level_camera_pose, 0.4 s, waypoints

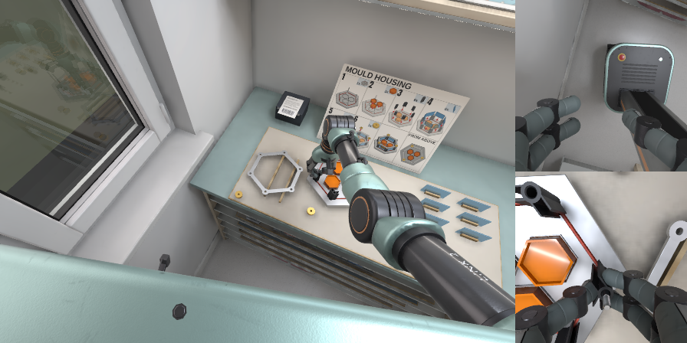R 217 752 450, -3 100 -1, -100 -3 0, 2, tips 0 -10 145, 12 9 146, -12 9 147. L -225 720 48, 0 100 0, 99 0 -15, 38, tips 0 28 146, 12 -27 147, -12 -27 147. Base. Camera 826, 0 86 52, 100 0 0
R554688362497600499400497500002t500500500i500500500m500500500 L444680262500600500599500485038t500500500i500500500m500500500 B500500500

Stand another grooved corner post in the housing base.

R554688362497600498400497500008t500496500i500504500m500504500
